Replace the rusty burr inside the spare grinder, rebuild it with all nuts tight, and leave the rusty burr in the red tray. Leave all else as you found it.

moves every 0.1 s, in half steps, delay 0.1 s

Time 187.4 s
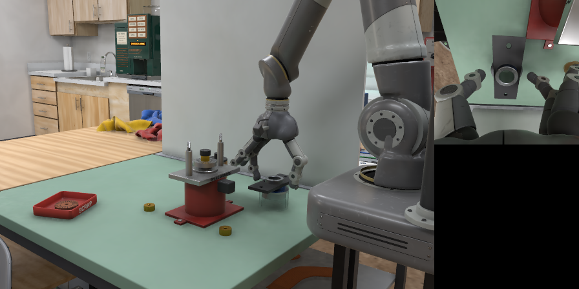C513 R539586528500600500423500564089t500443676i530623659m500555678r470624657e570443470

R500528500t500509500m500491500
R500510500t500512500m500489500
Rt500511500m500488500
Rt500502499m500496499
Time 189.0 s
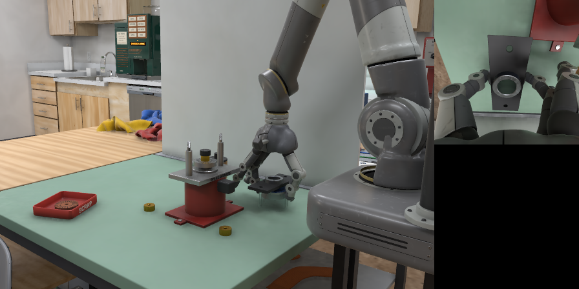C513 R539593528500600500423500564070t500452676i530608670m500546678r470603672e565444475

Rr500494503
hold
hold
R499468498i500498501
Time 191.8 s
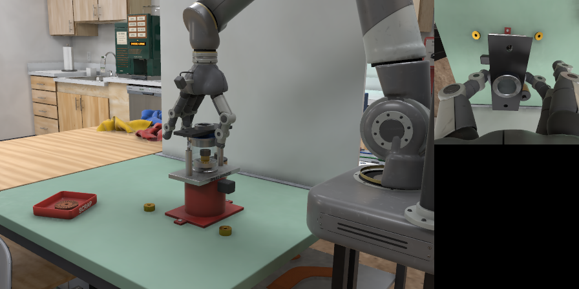C513 R494556516500600500423500564070t500452676i530600674m500546678r470595676e566442464

hold
R502498499
hold
R500498500
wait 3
R503510501
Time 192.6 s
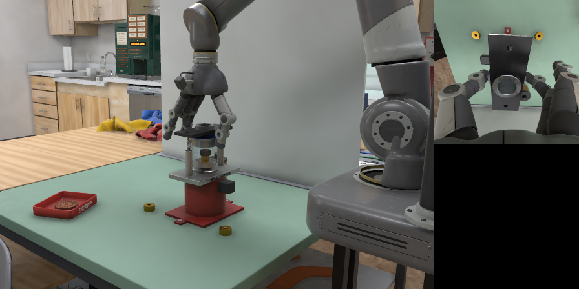C513 R494556516500600500423500564070t500452676i530600674m500546678r470595676e566442464

R505524502
R505528502
R503524501
R502522499
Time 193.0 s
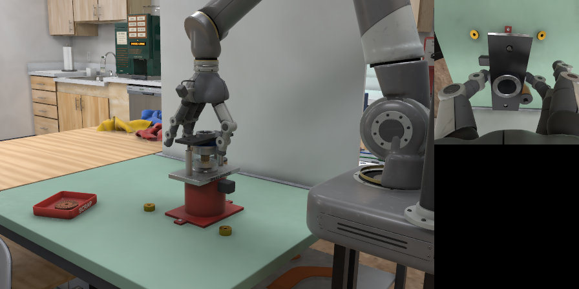C513 R495561516500600500423500564070t500452676i530600674m500546678r470595676e564443465

R500520500
R500510500
hold
R502498499
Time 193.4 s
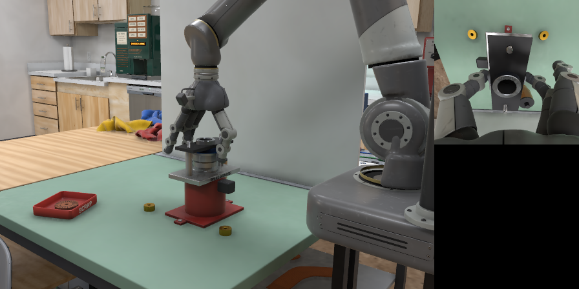C513 R494565516500600500423500564070t500452676i530600674m500546678r470595676e562443467

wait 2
R500500500t500520497i500499500m500470494
Rt500507499m500489499
Rt500499500i500501500m500501500
Rt500498500i500501500m500502500
Rt500497500m500503500
Rt500496500m500503500
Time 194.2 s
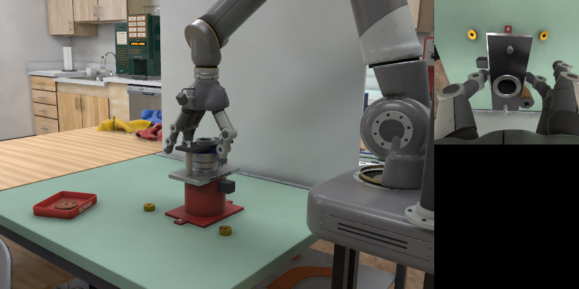C513 R495565516500600500423500564075t500450676i530601674m500548678r470595676e562443467

Rt500490500i500512493m500509500r500515492
Rt500492500i500513491m500507500r500519489
Ri500512492r500519489
Rt500498500i500513490r500516489
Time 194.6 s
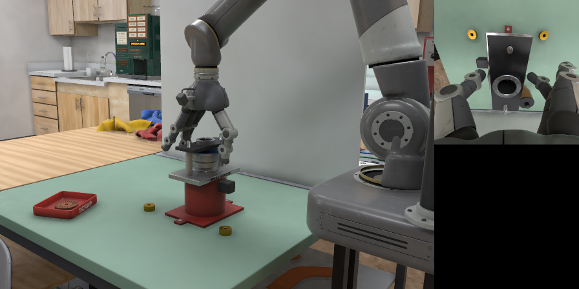C513 R495565516500600500423500564090t500442676i530610669m500555678r470609669e562443467

Ri500514489r500512491
hold
Ri500505496r500504496
Ri500503497
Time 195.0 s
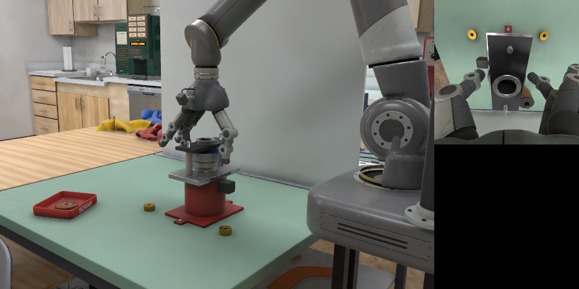C513 R495565516500600500423500564091t500442676i530622659m500556678r470623659e562443467

Rr500502498
R503496501
R501476502
R500452500
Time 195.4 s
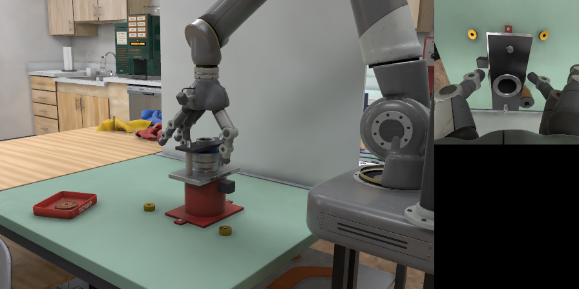C513 R495564516500600500423500564091t500441676i530624657m500556678r470625657e563443466

R499436498500498500500
R502430495500492500500t500504500m500496500
R508422477499476498500t500512500m500488500
R516416458499458498500t500512500m500488500
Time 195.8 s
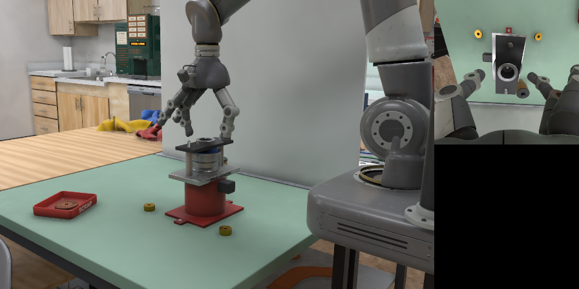C513 R495550515500600500420500560088t500443676i530624657m500554678r470625657e568442463

R526436430500452500500t500512500m500488500
R532470411500450500500t500511500m500488500
R531518409499450498500t500511500m500488500
R527560420499450498500t500512500m500489500
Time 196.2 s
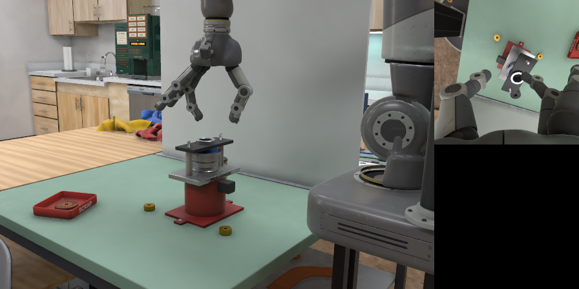C513 R501539499499600501404499527059t500457676i530624657m500539678r470625657e581440453

R522592439499448498500t500505500m500495500
R517604455499448498500t500505500m500496500
R511612469497448499500m500496499r500499501
R508614480498448501500t500510498i500496504m500485496r500495504
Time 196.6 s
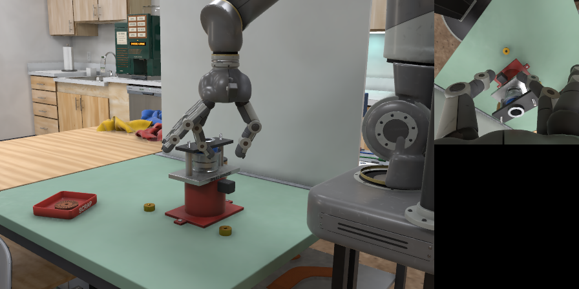C513 R505560486500600500401501487044t500464676i530624657m500531678r470625657e583439451

R504612486500450500500t500503499i500500501m500495499r500499501
R502604492501454502500t500510498i500495504m500488497r500495504
R503584496499462503500t500498501i500502498m500508502r500503498
R502556499499474503500
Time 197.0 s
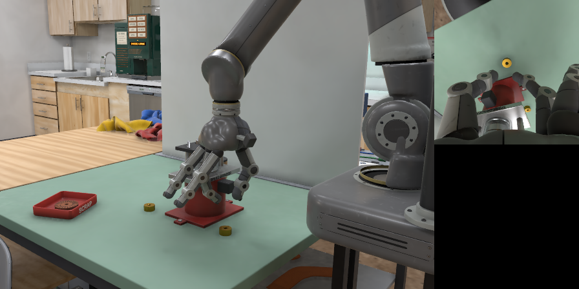C513 R506584483501600500413501452026t500472675i530620661m500520676r470621660e569441458

R500528500501488502500i500503497
Ri500505496
hold
R501498502500500500500i500503497
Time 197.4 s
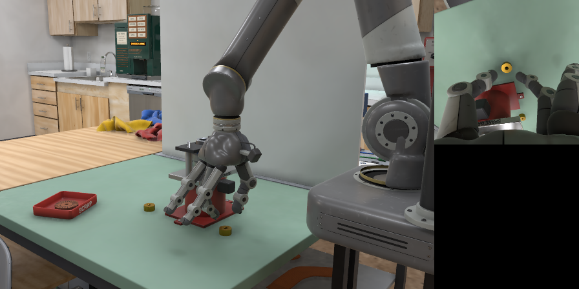C513 R506589483500600500417500444038t500468676i530620661m500530678r470625657e563442461

Ri500504496
R500504500i500504496
R500522500i500505496e477506503
R500542500
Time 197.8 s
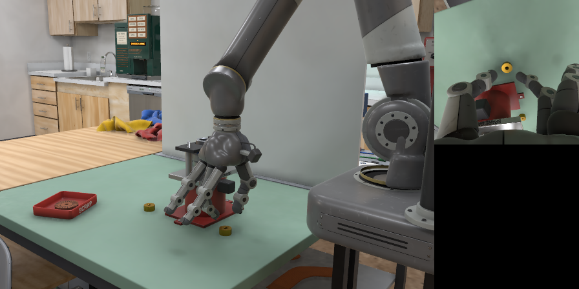C513 R506590483500600500417500444039t500468676i530621660m500530678r470625657e563442461

R498548501
R499542503t500504500i500501499m500497500
R500524500t500505500m500490500
Rt500505500
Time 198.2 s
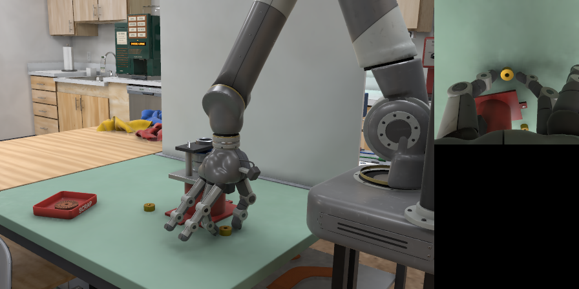C513 R506599484501600500417501444036t500469676i530625657m500529678r470625657e554445464

Rt500505500m500496500
Rt500505500m500497500
R500502500t500505500
Rt500501500m500499500
